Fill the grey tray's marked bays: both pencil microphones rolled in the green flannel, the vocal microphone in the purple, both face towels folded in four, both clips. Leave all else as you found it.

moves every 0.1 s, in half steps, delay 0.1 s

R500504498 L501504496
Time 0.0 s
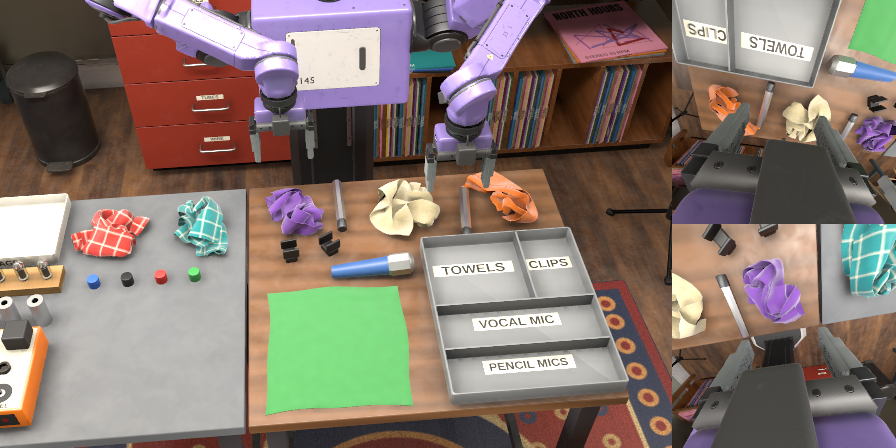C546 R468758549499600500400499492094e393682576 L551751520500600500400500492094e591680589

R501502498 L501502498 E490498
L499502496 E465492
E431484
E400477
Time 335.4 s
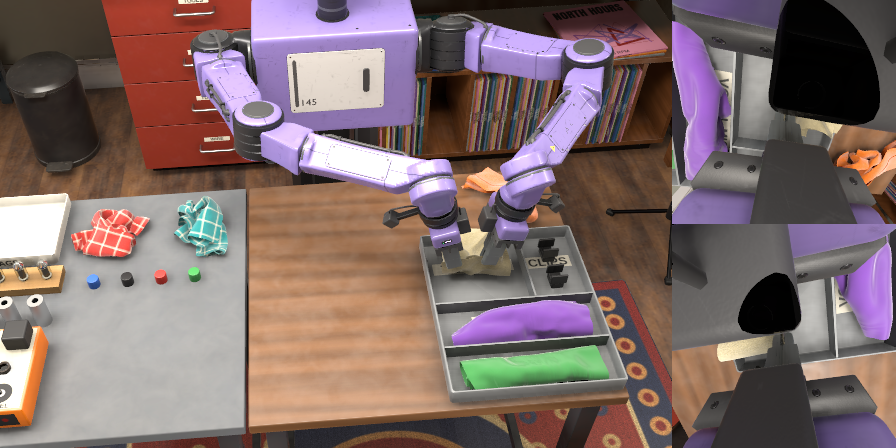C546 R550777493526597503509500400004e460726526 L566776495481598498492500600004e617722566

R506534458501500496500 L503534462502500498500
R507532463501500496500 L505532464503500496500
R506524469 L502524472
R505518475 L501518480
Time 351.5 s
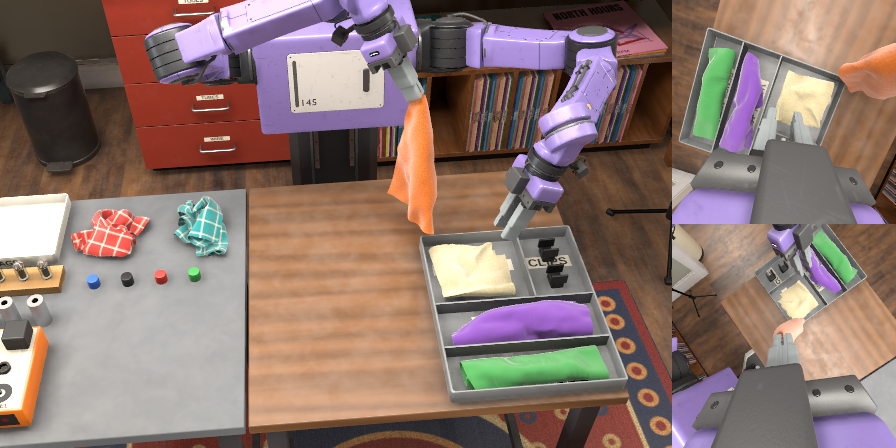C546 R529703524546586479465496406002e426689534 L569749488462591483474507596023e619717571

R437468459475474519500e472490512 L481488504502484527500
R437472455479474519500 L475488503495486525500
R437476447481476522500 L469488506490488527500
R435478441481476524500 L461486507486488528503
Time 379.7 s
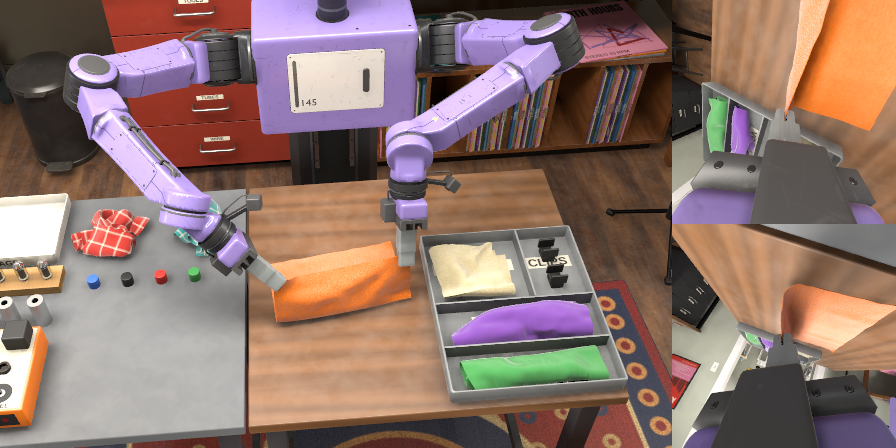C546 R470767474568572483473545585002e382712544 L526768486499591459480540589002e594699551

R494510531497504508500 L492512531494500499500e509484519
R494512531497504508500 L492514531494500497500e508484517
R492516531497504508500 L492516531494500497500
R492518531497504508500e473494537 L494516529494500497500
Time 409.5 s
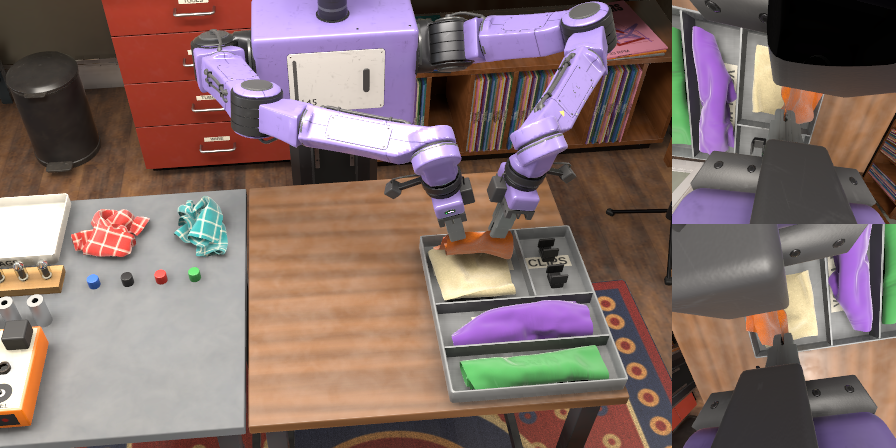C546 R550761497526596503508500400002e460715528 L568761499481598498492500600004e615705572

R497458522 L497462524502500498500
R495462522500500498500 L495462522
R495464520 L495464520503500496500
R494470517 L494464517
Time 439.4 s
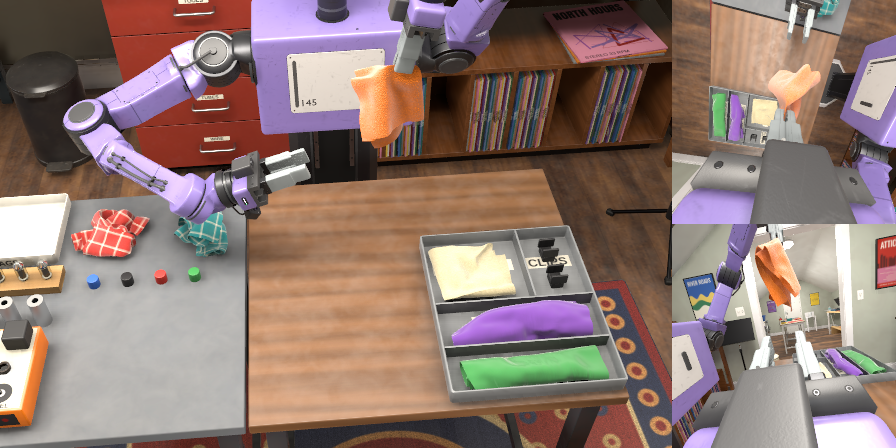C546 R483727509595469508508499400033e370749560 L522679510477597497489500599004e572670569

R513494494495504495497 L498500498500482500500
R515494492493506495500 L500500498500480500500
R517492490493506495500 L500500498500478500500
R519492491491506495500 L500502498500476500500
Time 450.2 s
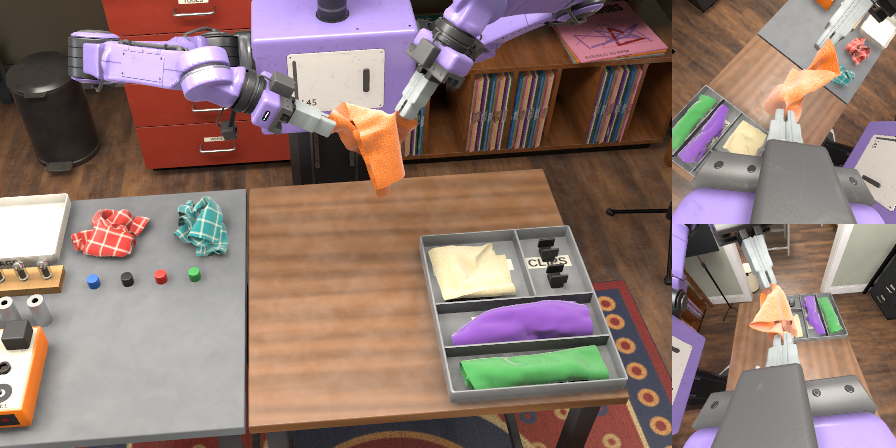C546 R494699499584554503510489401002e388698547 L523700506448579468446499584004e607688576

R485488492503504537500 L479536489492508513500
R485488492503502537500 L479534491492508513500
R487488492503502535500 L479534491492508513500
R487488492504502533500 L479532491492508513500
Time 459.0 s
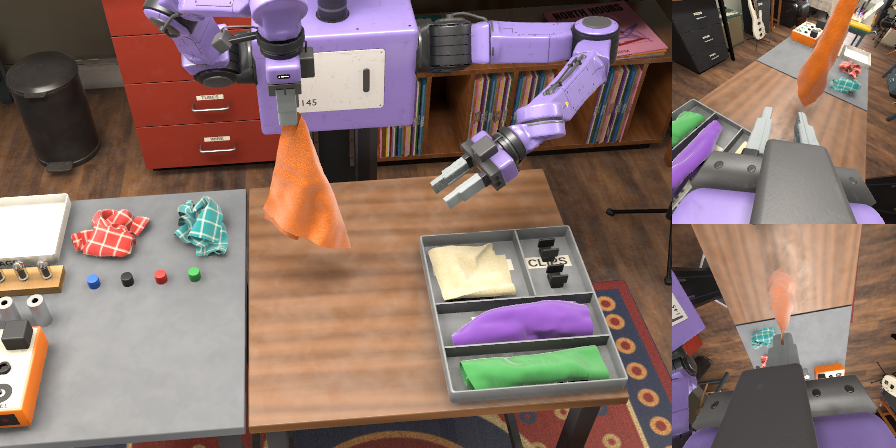C546 R477692495500600500508500400002e427674549 L541740500419541459455500589034e627725593

hold
hold
hold
hold
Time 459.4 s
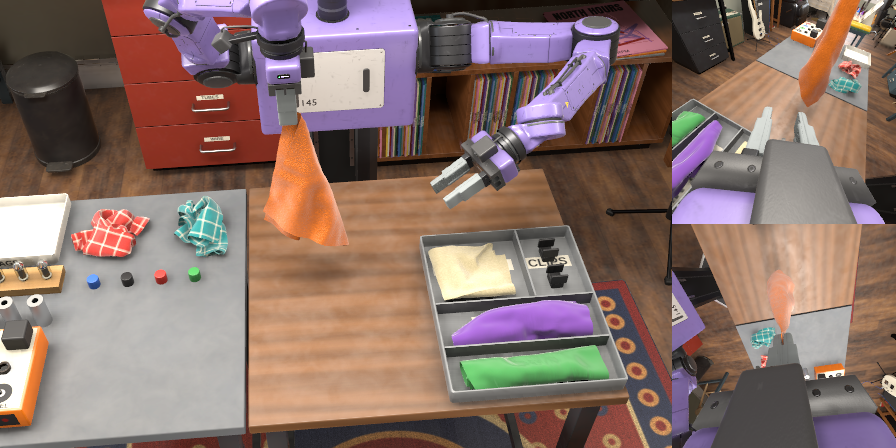C546 R477692495500600500508500400002e427674549 L541740500419541459455500589034e627725593

hold
hold
hold
hold
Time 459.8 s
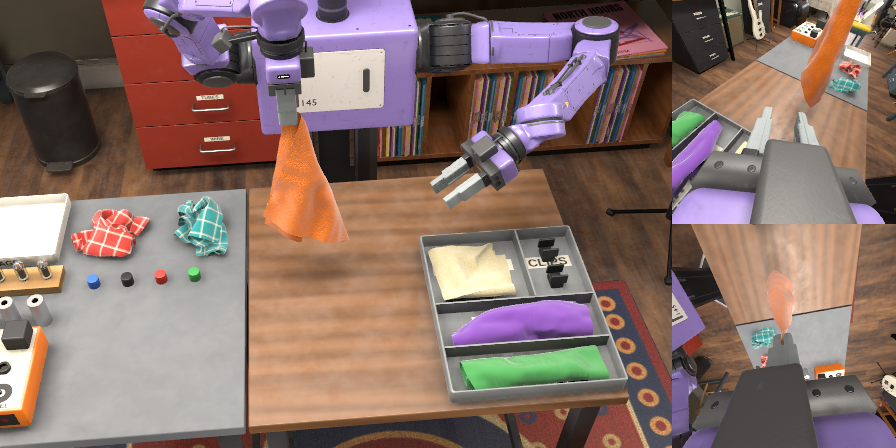C546 R477692495500600500508500400002e427674549 L541740500419541459455500589034e627725593

hold
hold
hold
hold
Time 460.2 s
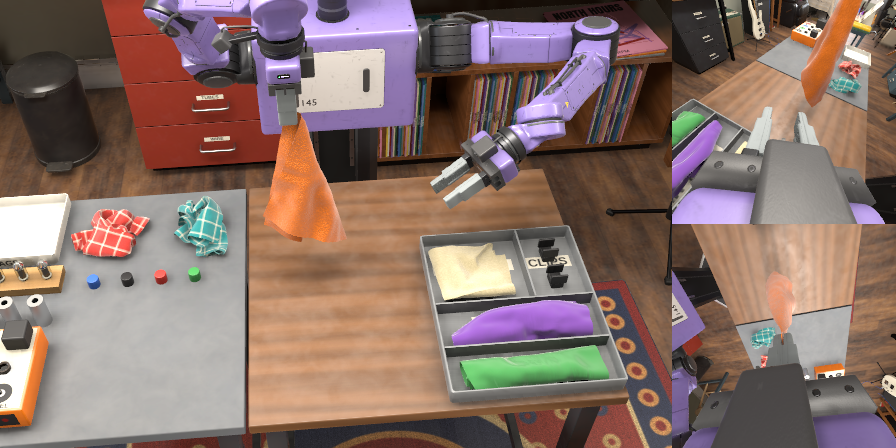C546 R477692495500600500508500400002e427674549 L541740500419541459455500589034e627725593

hold
hold
hold
hold
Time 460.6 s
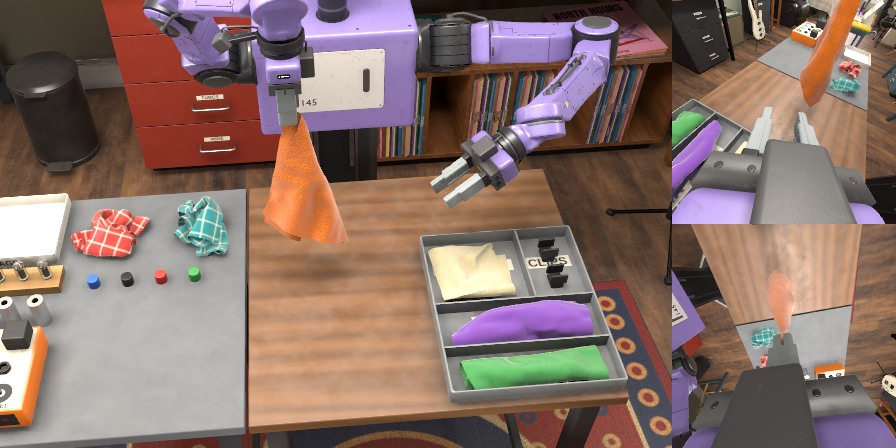C546 R477692495500600500508500400002e427674549 L541740500419541459455500589034e627725593

hold
hold
hold
hold
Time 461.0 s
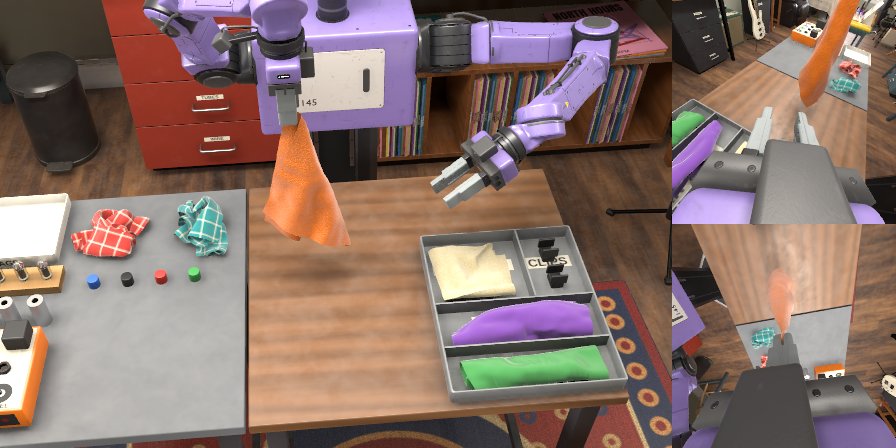C546 R477692495500600500508500400002e427674549 L541740500419541459455500589034e627725593

hold
hold
R501502496502502500500
R501502496502504500500
R501502496500510500500 L498504498
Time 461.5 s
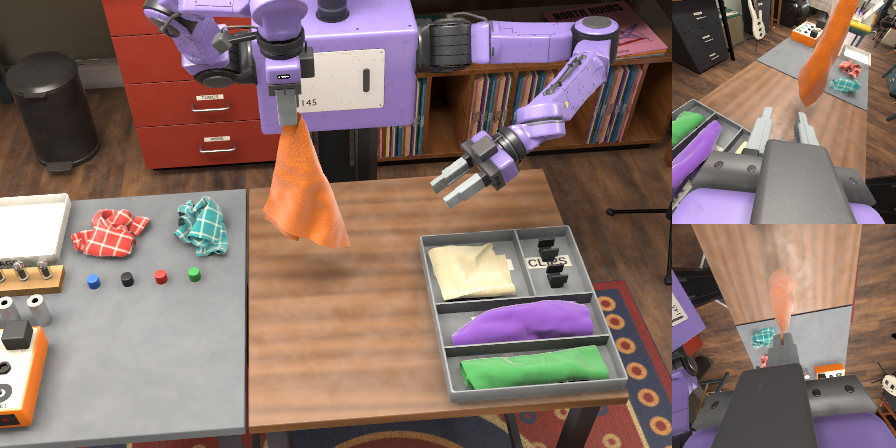C546 R477692495500600500508500400002e427674549 L541740500419541459455500589034e627725593

R501502496500514500500
R501502496500518500500 L496504499
R501502496500522500500 L494504499500502502500
R501500496500526500500 L494504499
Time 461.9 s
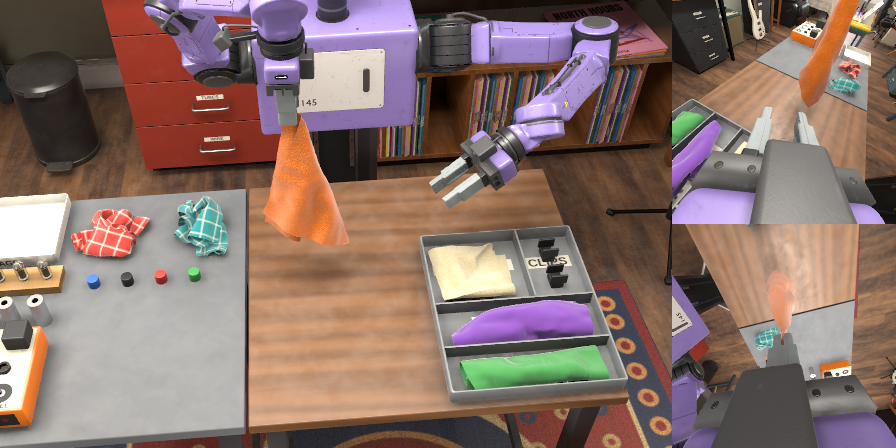C546 R477692495500600500501500400002e428673550 L540740500419541459455500589034e627725593

R501500496500530500500 L494506499
R501502496502534500500 L492506499
R501502496502536500500 L492506499500500502500
R501502496500540500500 L490504499500502502500
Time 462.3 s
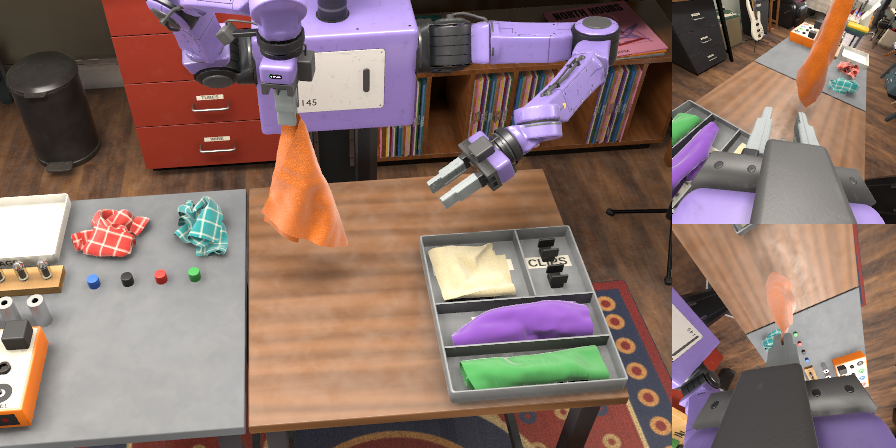C546 R477692495500600500482500402002e429672551 L539740501418540459456500590034e627725593

R501500496500542500500 L490504499
R503502496500544500500 L490504501500502502500
R501502496500546500500e495484524 L490506501500502502500
R501502496500548500500 L488506500499502504500
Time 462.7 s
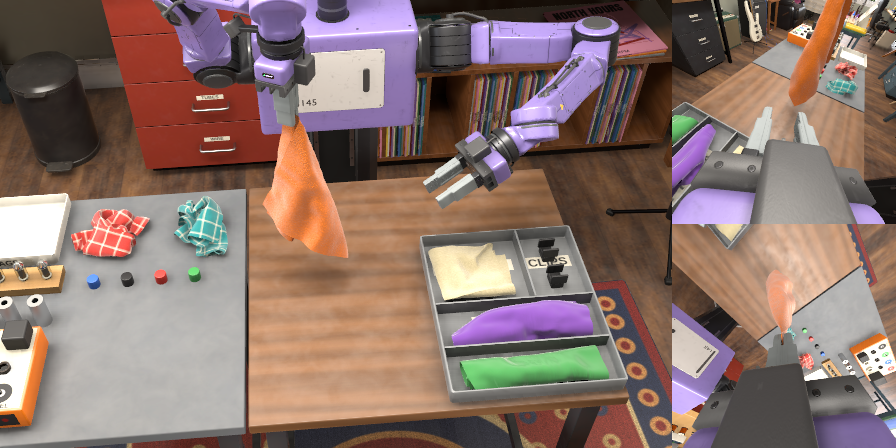C546 R477692495500600500458500409002e431671553 L537740501417539460456500590034e627725592

R501502496500548500500 L488506500
R501502496502548500500 L488506500498502502500
R501500496502548500500 L488506500498502502500
R501500496500548498500 L488506500
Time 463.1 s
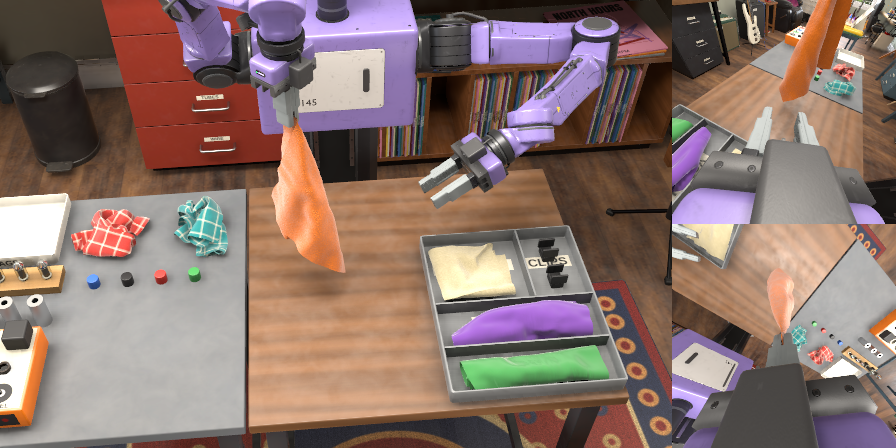C546 R477692495500600500435500424002e432670555 L535741502416537461457500590034e627725592

R501500494500548500500 L488506500499502504500
R501502496500548500500 L488506500
R501502496500546500500 L486506500500502502500
R503502496500544500500 L488506500500502502500
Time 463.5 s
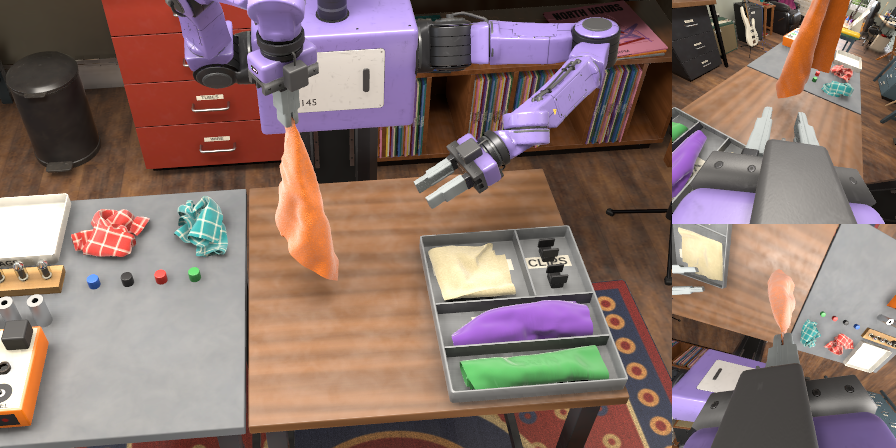C546 R477692495500600500418500443002e434669557 L533741503415536461458500591034e627725591

R501502496500542500500 L488506500
R501500496500540500500 L488506500500502502500
R501500496500538500500 L486506500500502502497
R501500496500538500500 L486506498497502504500
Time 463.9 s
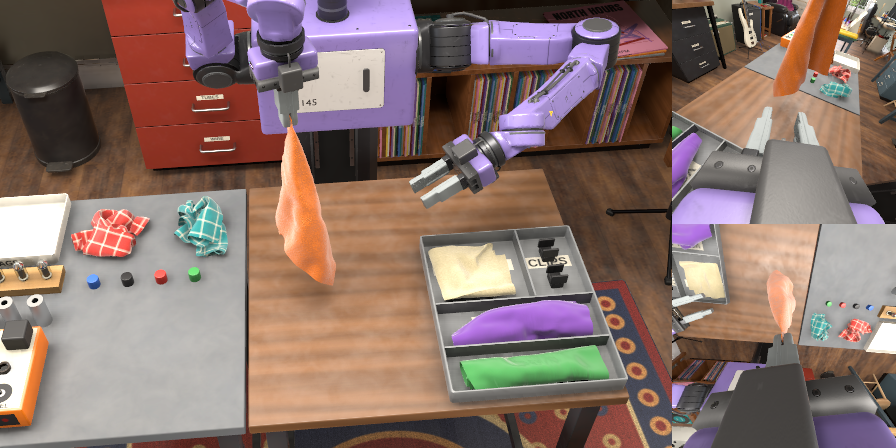C546 R477692495500600500405500468002e436668559 L531742503414535462459500591034e626725590

R501502494500538500500 L484506498
R501502494500540500500 L482506498497502504500
R501502496500542498500 L480508499
R501500496500542498500 L480508499500504502500
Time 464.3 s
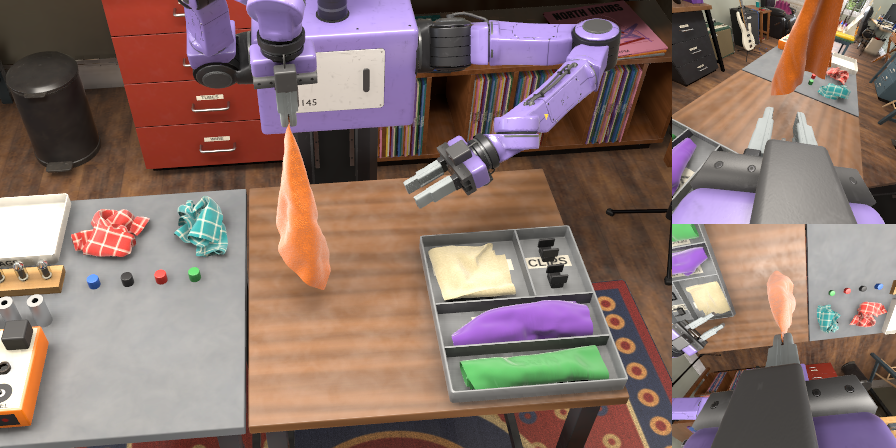C546 R478692495500600500401500487002e438667560 L529742504414533462460500592031e626725589

R501500496502544500500e497488524 L478508499500504502500
R501502496502544500500 L476508499499504504500
R501502494502544500500 L476510499e500506500
R501502494500544500500 L476510499499502504500e500506500
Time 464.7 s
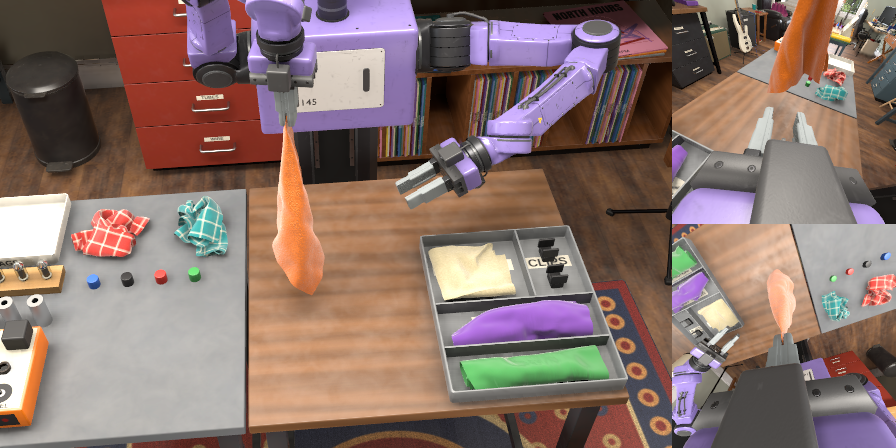C546 R477692495500600500401500516002e439667561 L524743504412531464462500593031e626724587

R501500496500544500500 L476508499499502504500e500510498
R501500496500544500500 L474508498499504504500e501506496
R501502496500544500500 L474510498e499500496
R501502496500544500500 L474510498497502504500
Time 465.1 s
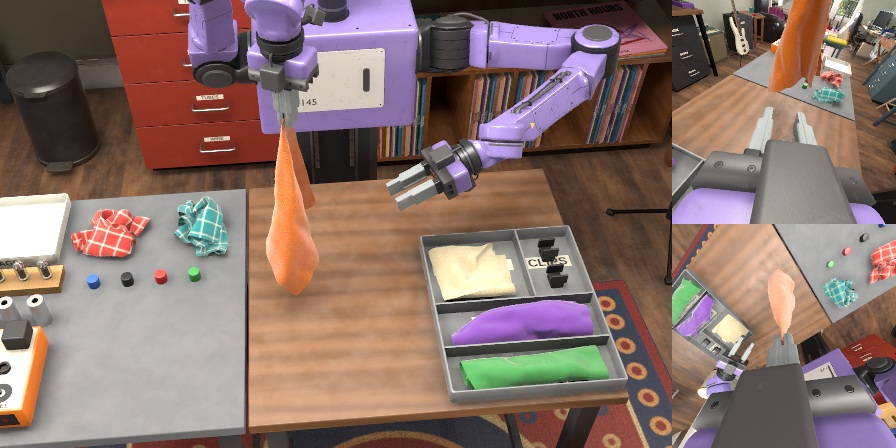C546 R477692495500600500409500541002e441666562 L520744504411529465464499593031e625725584

R501502496500542500500 L476510499497502504500
R501500496500540500500 L476508499
R501500496500540500500 L476508499500504502500
R501500496500538500500 L476510497500504502500
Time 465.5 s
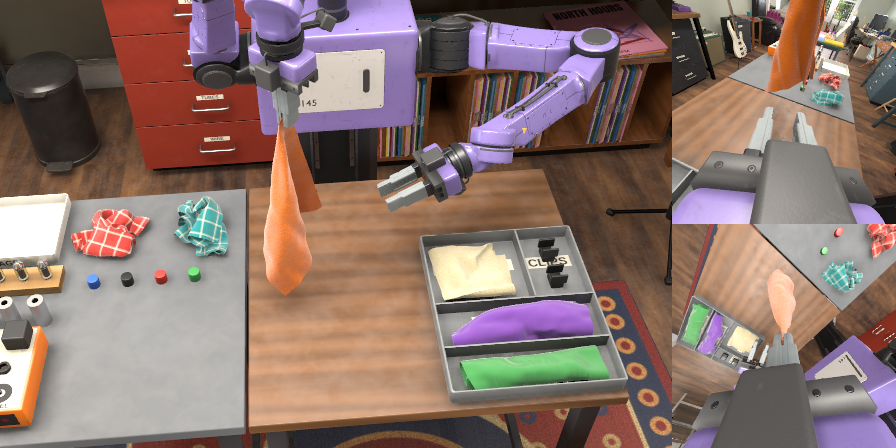C546 R477692495500600500421501562002e443667563 L516745505410527466465500593031e624725581

R501502496500536500500 L478510497
R501502496502532500500 L480508497499502504500
R501502496502530500500 L482506498
R501500496500526500500 L484508498500502502500
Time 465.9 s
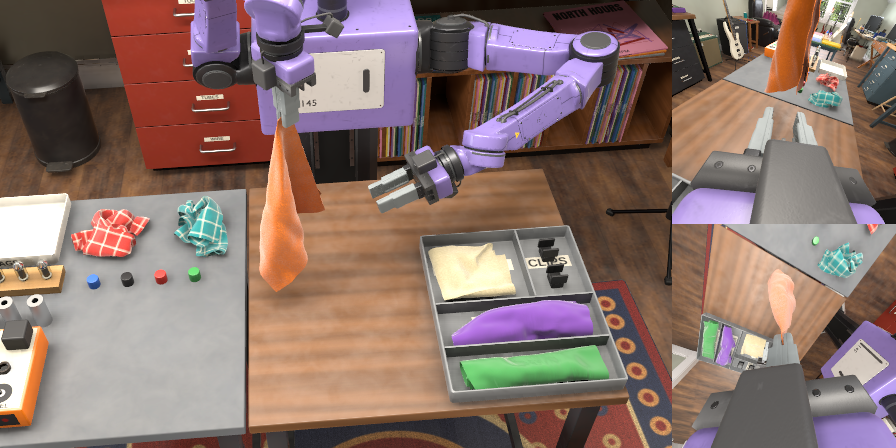C546 R477692495500600500436500577002e444666564 L512746505409526468466500594031e623725578

R501502494500522500500 L486508496500502502500
R501500496500518500500 L486508498
R501500496500516500500 L490506497
R501500496500512500500 L492504497
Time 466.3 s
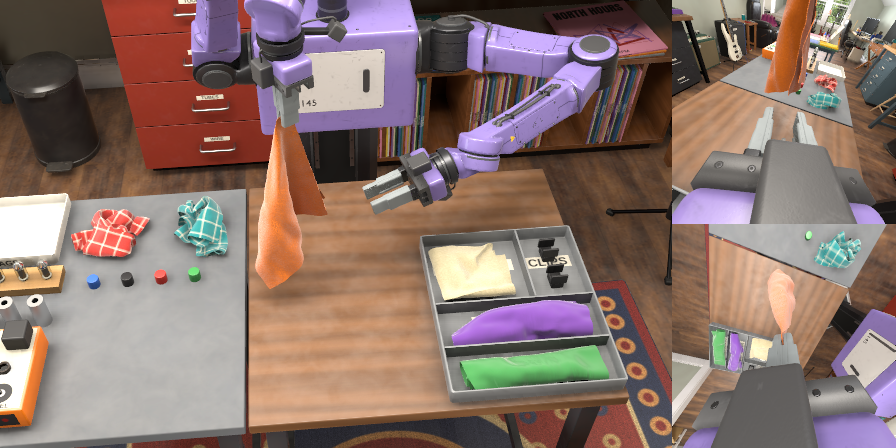C546 R477692495500600500446500584002e445667564 L509747505408525468467499594031e622726576

R501502496500508500500 L496504497
hold
hold
hold
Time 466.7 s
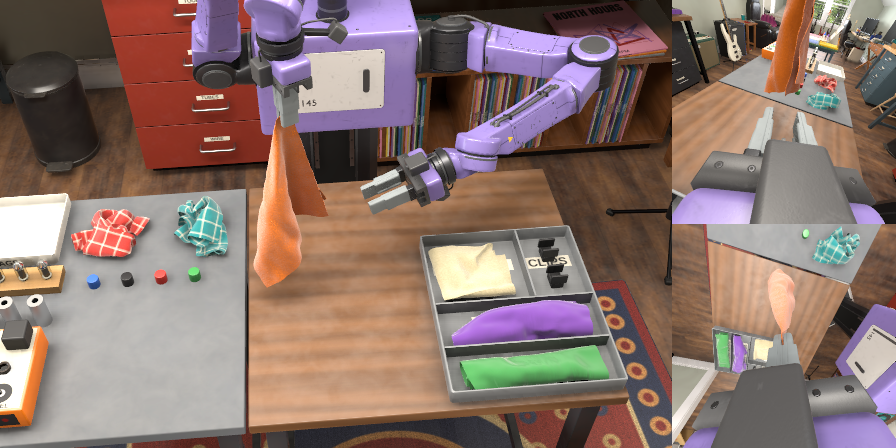C546 R477692495500600500450501587002e446666564 L508747505408525468467499595031e622726575

hold
hold
R503500494 L501504496
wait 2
R501500496
L501504496
hold
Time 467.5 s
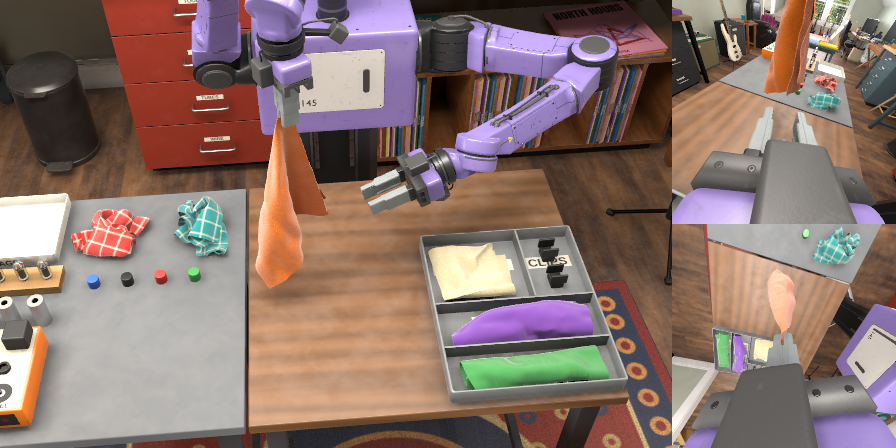C546 R478692495500600500450500587002e446667564 L508747505408525468467499594031e622726575

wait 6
L497504495500502500500
L493504495
L485506494500504500500
L479506493500506500497
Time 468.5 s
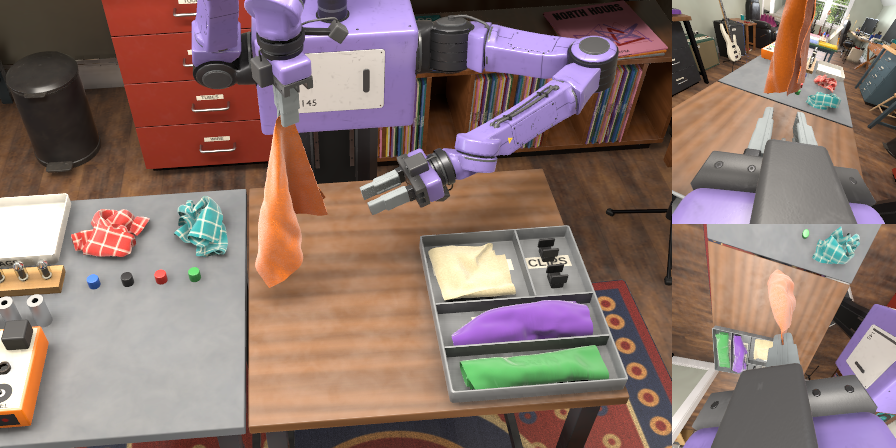C546 R478692495500600500450501587002e446667564 L508747505408525469468499595031e621726574

L471506492500508500500
L467506491500508500500
L463506491500508500500
L461506489500506500500
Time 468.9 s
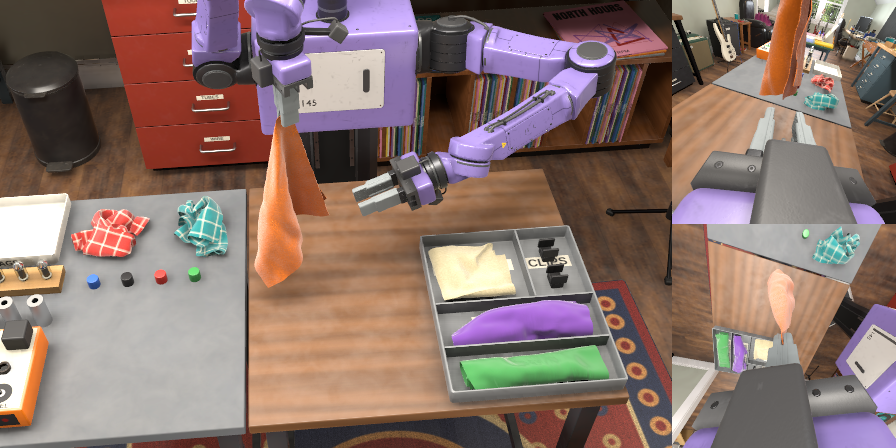C546 R478692495500600500450501587002e446667564 L504747504407525473472500596028e619726570

L461506489500506500500
L463506489500504500497
L465506489
L467508489500502500500
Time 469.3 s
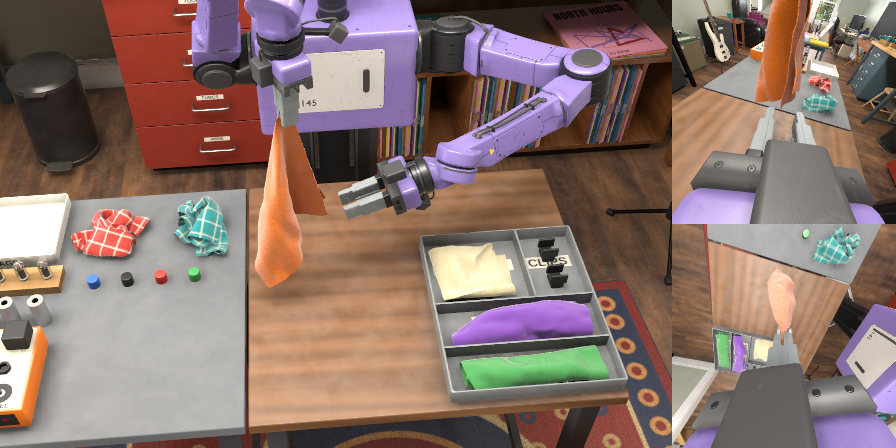C546 R477692495500600500450501587002e446667564 L497748503406525476475500597025e616726563

L467510489
L467510488
L465512489
L469512490
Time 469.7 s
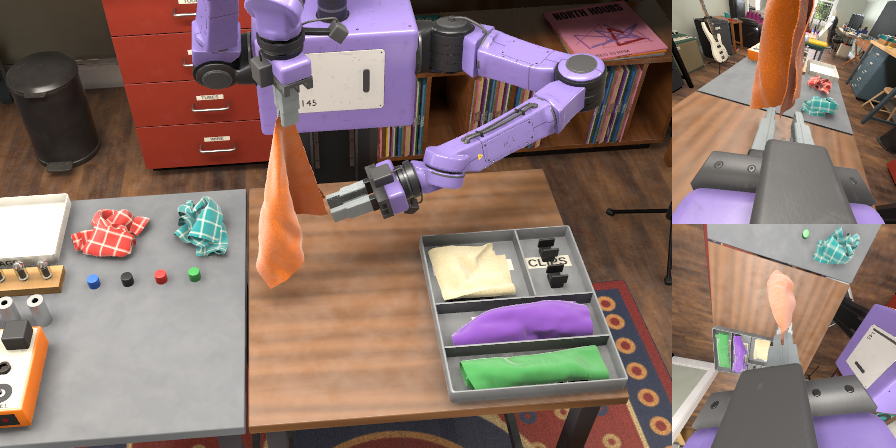C546 R478692495500600500450501587002e446667564 L491749502406525477476500597025e612726558

L475510491
L483508492
hold
hold
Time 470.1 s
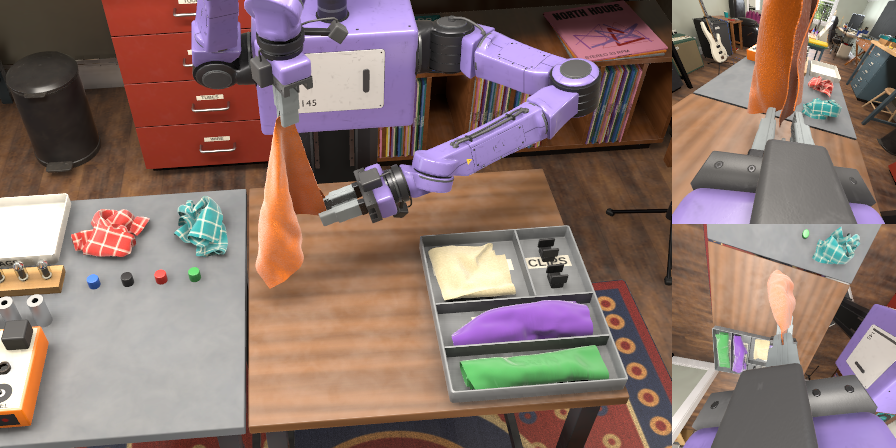C546 R477692495500600500450501587002e446667564 L487750500406525477476500597025e609726555

hold
hold
L499502496500500500494
hold
hold
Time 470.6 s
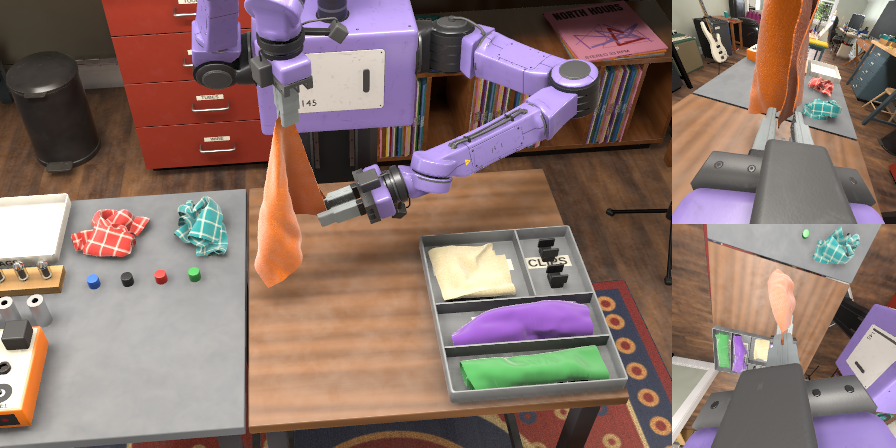C546 R477692495500600500450501587002e446667564 L486750500406525477476500597024e609726554

L501504496
L503504496500500500494
hold
L501502496500500500497
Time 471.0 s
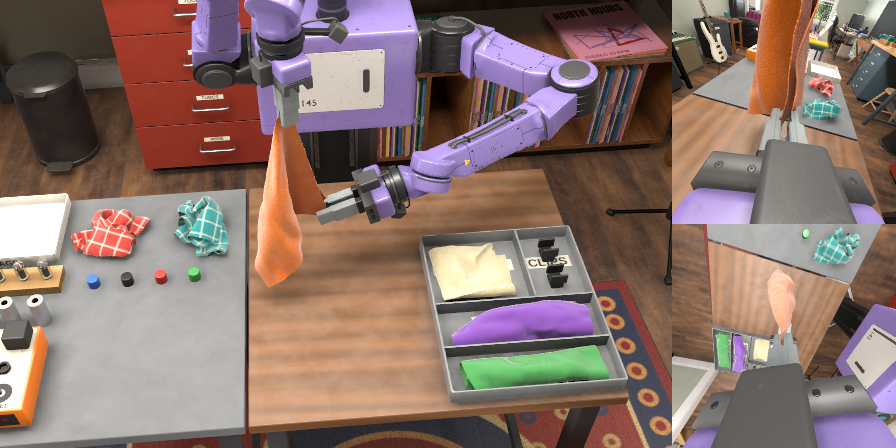C546 R477692495500600500450501587002e446667564 L486750500406525477476500597013e608726554

hold
L499504496500500500497
L501504496
hold
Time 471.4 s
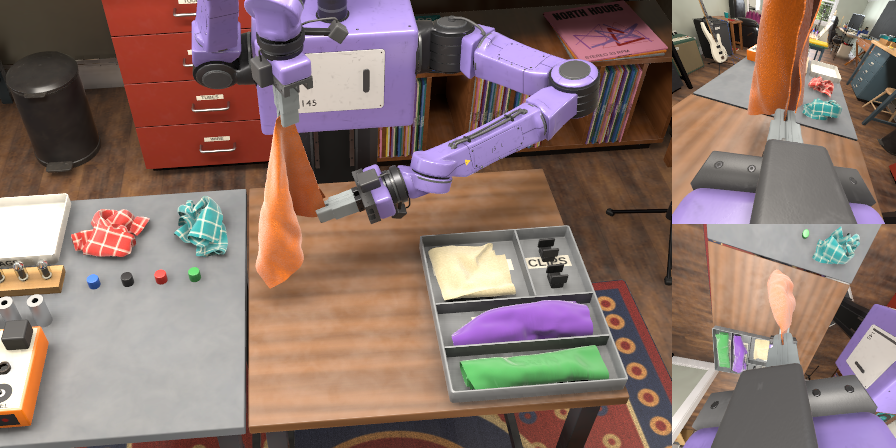C546 R477692495500600500450501587002e446667564 L486750500406524477476500597003e608726554

hold
hold
hold
hold
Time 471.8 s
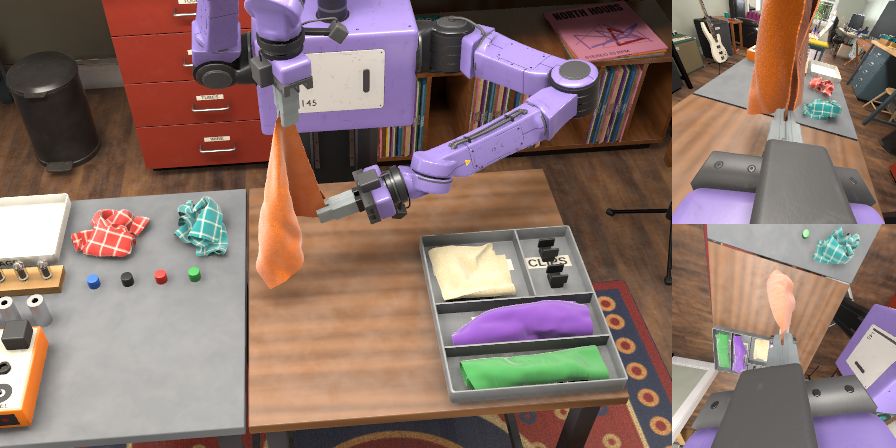C546 R477692495500600500450501587002e446667564 L486750500406524477476500597003e609726554

hold
hold
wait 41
L500504498500500500497
hold
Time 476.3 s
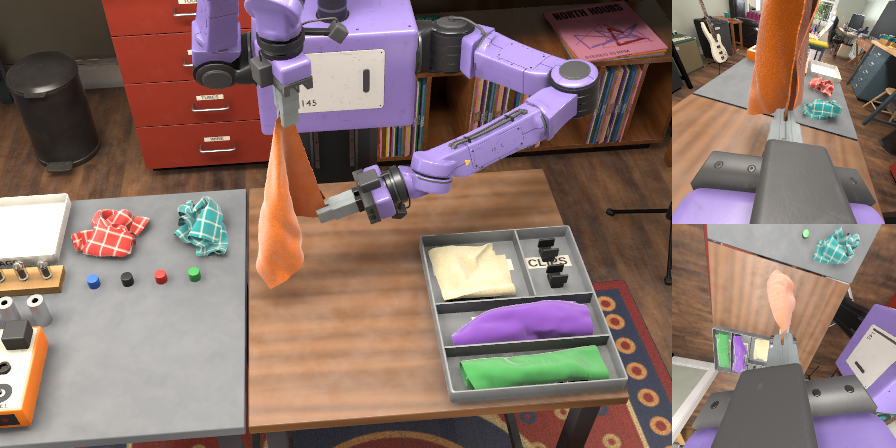C546 R477692495500600500450501587002e446667564 L486750500406524477476500597003e609726554

hold
hold
hold
L501502496500500500504
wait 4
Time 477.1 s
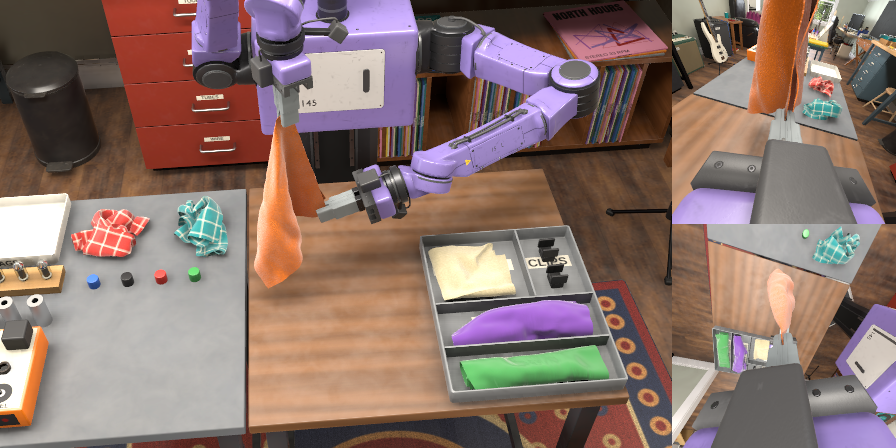C546 R477692495500600500450501587002e446667564 L486750500406524477476500597002e609726554

hold
R500502498501502496500 L506498499503500496500
R498504502503502494500 L516492502503500492500
R495506509504504486500 L529482508504498484500
R492506515506504483500 L541476514505498476500
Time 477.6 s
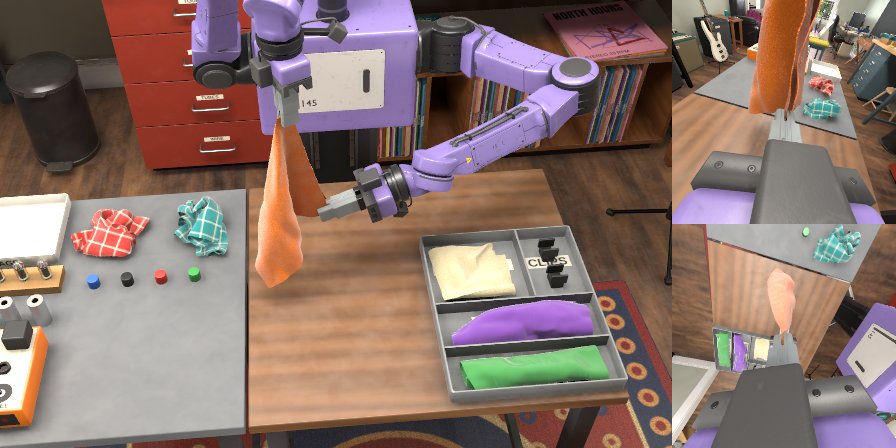C546 R477692495502600500451501587002e445666565 L487749500406526477476500597002e609724555

R489508521507506475500 L554466517508498471500
R487512524508506471500 L562460520511498465500
R484514528510506469500e401478543 L565454525511498461500
R484514530511506467500e371490531 L565452527512498457500
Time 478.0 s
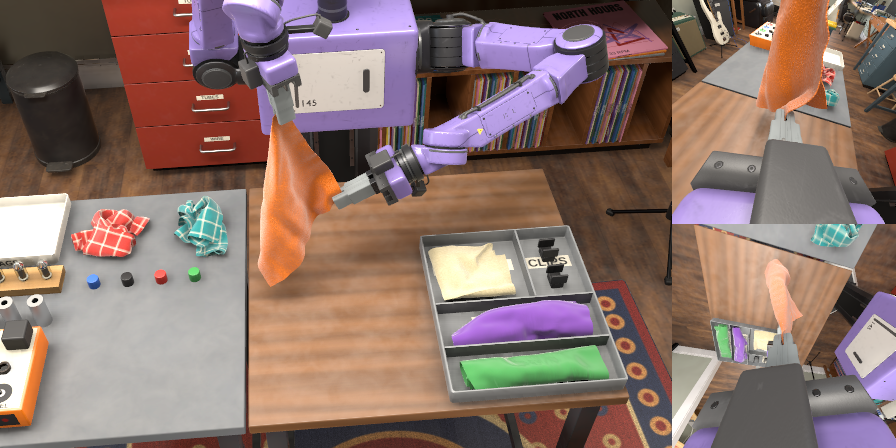C546 R476694499514599503453504588002e439664569 L495744504411540477475500597002e611709563

R482514530511506467500e356504521 L559454528512498455500
R482516530509508467500e362516522 L549458529512498457500
R482516528508506469500e372524521 L537464527510496459500
R484518528508506471500e382530522 L527468528509498463500
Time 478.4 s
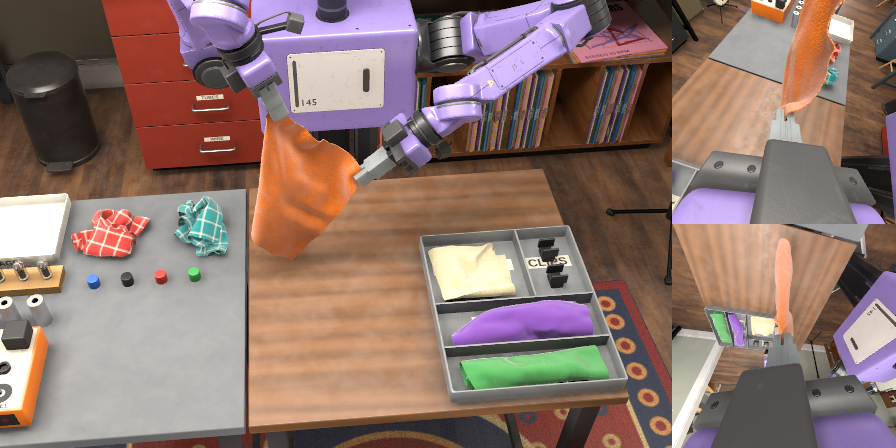C546 R473696504531595508457507590002e419664570 L505736508422559479474500596002e609694573

R482522528508504473500e384540521 L518472531507498463500e470444540
R478528527506504473500e384550523 L511474536507500461500e473452535
R476534529506504471500e382562522 L509474540505500460500e474458529
R476540531506504469500e384572525 L506474543505502460500e474462527
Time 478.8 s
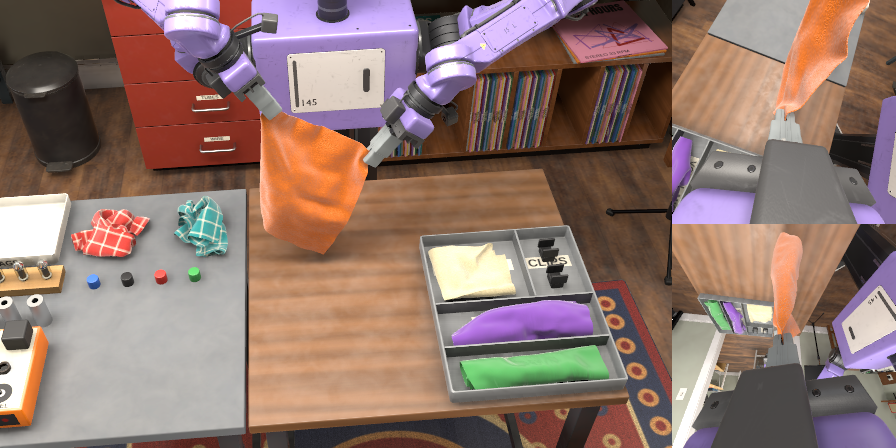C546 R470699510549587510462510592002e400671571 L510730515440578481472502596002e604684579

R473544533506504469500e388584525 L508474547504502458500e475466523
R473546533506504471500e394594526 L507476551504502458500e473468521
R474546531506504471500e401602527 L507476551503502460500e473470519
R476546531506502473500e410608526 L507478549505500462500e472472516
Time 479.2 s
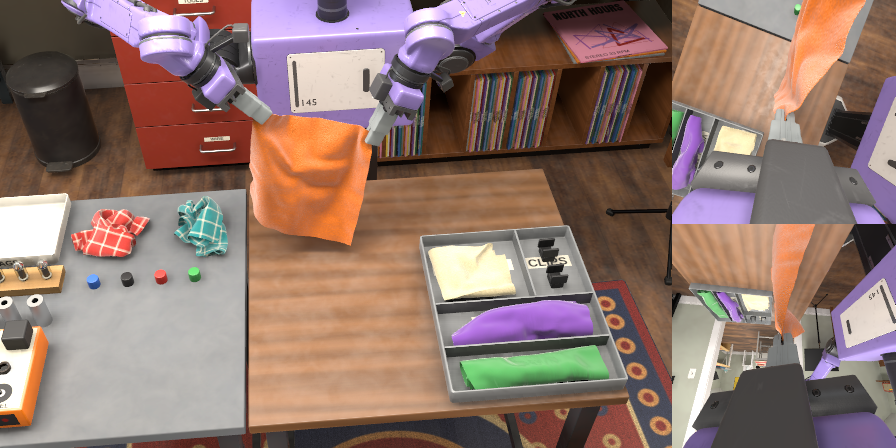C546 R465706516564576512467514593002e382683572 L511725523460590484474506596002e599679580

R478546529505502475500e422614524 L506480547505500464500e474476513
R478542525505502476500e432616523 L506482543504500468500e475478509
R481538522503502480500e445612521 L505484537504502472500e477480509
R483532518502502482500e457602518 L504486531503502476500e480482511
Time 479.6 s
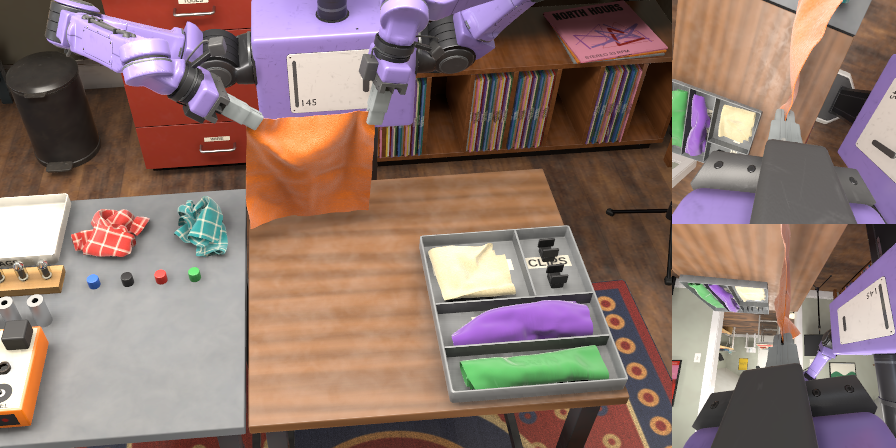C546 R461714521575565513471516594002e369701574 L512721531479597485475509597002e595675581

R488526513504502488500e470582516 L503490523502502482500e485488510
R493516507503502492500 L502496514502500488500e491492509
R498510502 L501498506e497496508
R500506498500500498500
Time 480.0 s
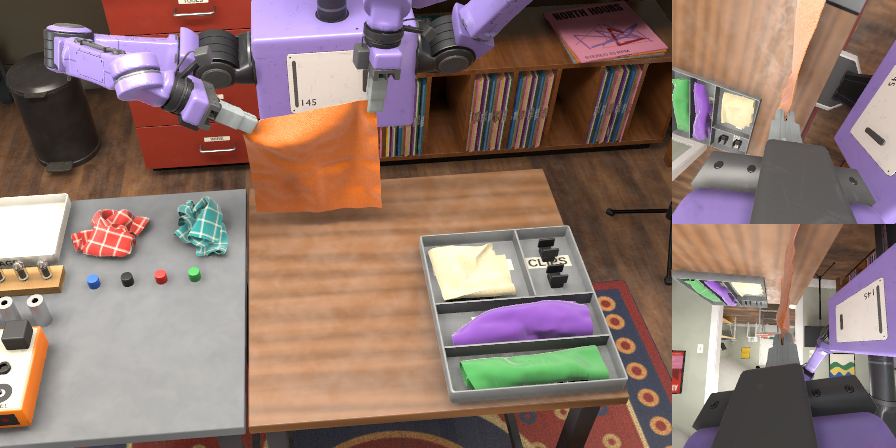C546 R459718524580558513473517595002e364714576 L513719536490599487477511597002e591673580

hold
L500502498
hold
hold
